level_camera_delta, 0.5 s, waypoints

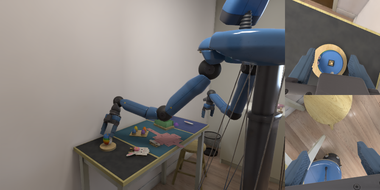R 622 522 1589, -5 99 14, 92 -1 39, 94. L -225 459 1028, -29 82 -49, -86 0 51, 68. Base. Camera 554, 0 20 98, 100 0 0

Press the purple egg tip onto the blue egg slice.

R500500500 L604442591500546500500 B500500500
